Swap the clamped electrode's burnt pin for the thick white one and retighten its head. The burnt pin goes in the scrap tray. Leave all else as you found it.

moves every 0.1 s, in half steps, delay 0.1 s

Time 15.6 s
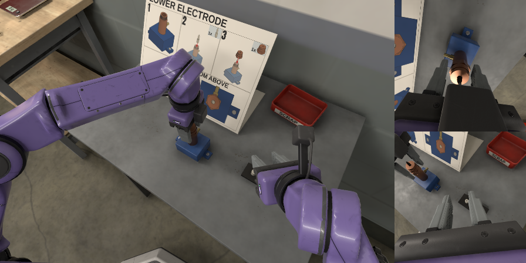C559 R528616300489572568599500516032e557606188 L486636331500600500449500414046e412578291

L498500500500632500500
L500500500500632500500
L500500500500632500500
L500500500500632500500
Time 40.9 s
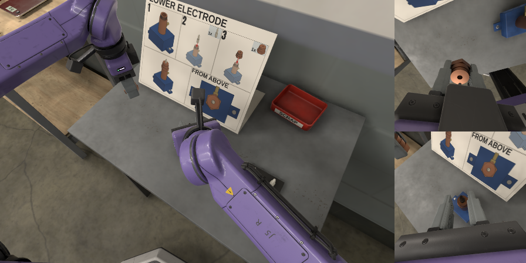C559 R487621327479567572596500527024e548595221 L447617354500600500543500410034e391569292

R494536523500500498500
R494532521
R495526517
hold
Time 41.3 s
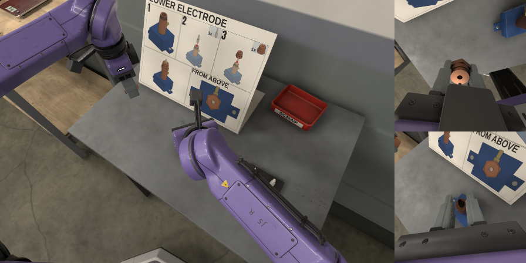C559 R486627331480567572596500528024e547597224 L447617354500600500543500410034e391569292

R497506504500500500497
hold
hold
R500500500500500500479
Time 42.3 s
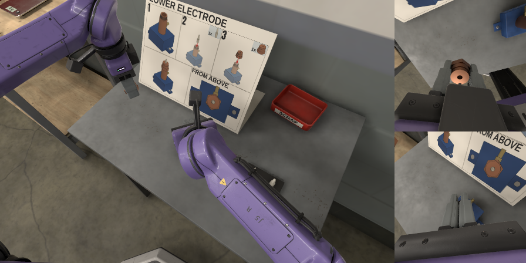C559 R486628332480567572596500528006e546598225 L447617354500600500543500410034e391569292

R524456504500502500500
R549458508500506500500
R583472512500510500500
R609490516500514500500
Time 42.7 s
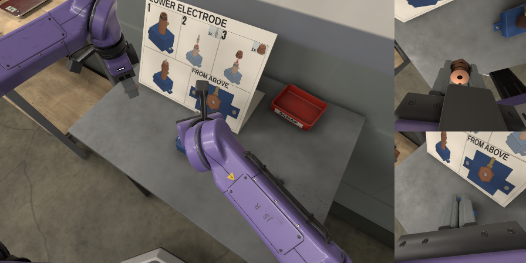C559 R491621333481567572597500526006e546596224 L447617354500600500543500410034e391569292

R624502520500516500500
R626506525500516500500
R625508529500516500500
R622512532500516500500
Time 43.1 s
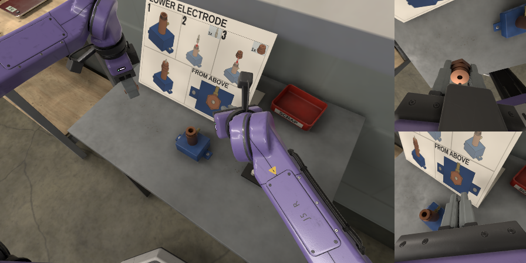C559 R513621337488567573599500517006e550599220 L447617354500600500543500410034e391569292

R621516538502516500500
R619518542502516500500
R618522546500518498500
R616522549500518498500
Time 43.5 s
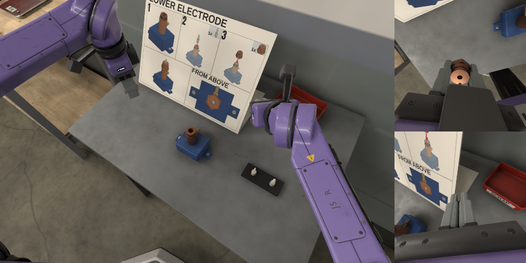C559 R535624344494567574600501507006e551602221 L447617354500600500543500410034e391569292

R613524553500516498500
R613524553502516500500
R611528551502516500500
R604534547502516498500
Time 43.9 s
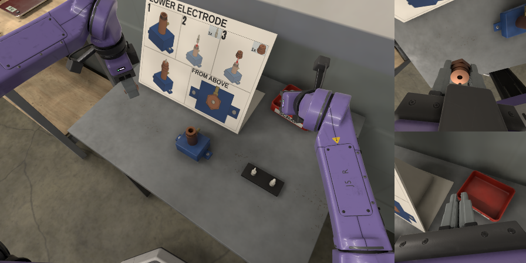C559 R556629354502567574600501497006e548606230 L447617354500600500543500410034e391569292

R577552537500512498500
R549570524500508498500
R522576512
R508570503
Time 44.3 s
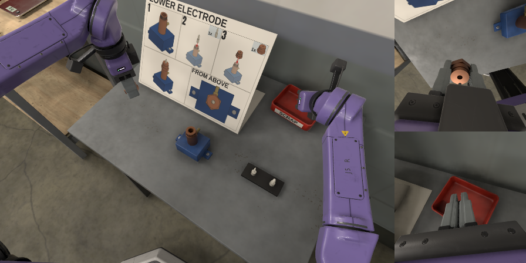C559 R570639360507567574600500490006e542612239 L447617354500600500543500410034e391569292

R500554500
R498538500
R496520499
R498508500
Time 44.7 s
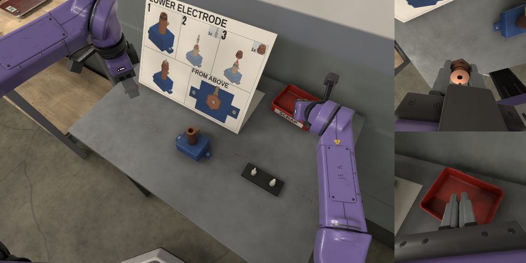C559 R570649360507567574599500490006e544617239 L447617354500600500543500410034e391569292

hold
hold
hold
R500500500500500500520
hold
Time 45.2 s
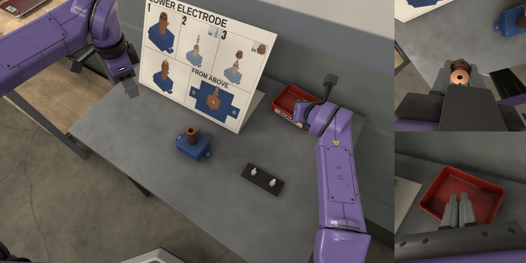C559 R570649360507567574599500490006e544617239 L447617354500600500543500410034e391569292

hold
hold
R499488496
R498470488
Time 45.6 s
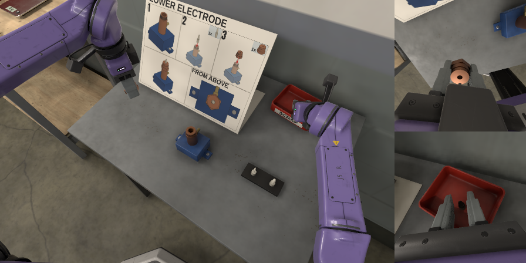C559 R570649360507567574599500490026e544617239 L447617354500600500543500410034e391569292

R495446471
R488428451498500500500
R474436427498500500503
R457464404496500501500
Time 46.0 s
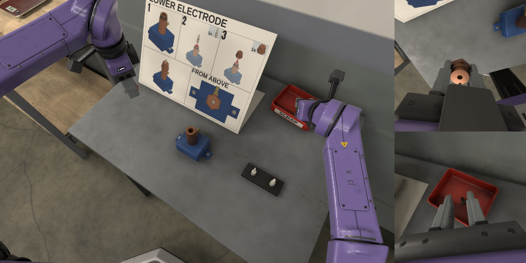C559 R569640354508567574599500490026e547613234 L447617354500600500543500410034e391569292

R447494390
R442508385
R440512383496500501500
R438514382
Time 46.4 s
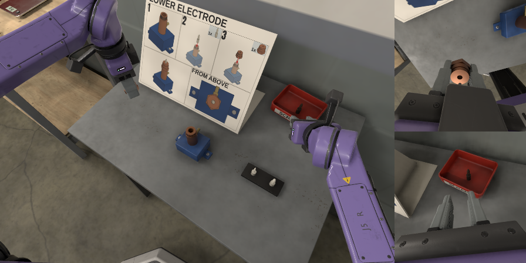C559 R560638335508568573599500489029e555608214 L447617354500600500543500410034e391569292

R438514384496500501500
R440516385496500501500
R442514387496500501503
R443514389
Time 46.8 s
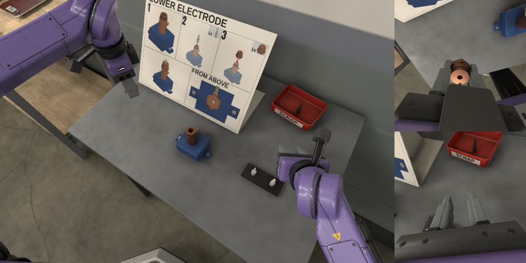C559 R549640314508569572599500489029e559611194 L447617354500600500543500410034e391569292

R451512405496498501500
R463508427
R477506456
R487504480
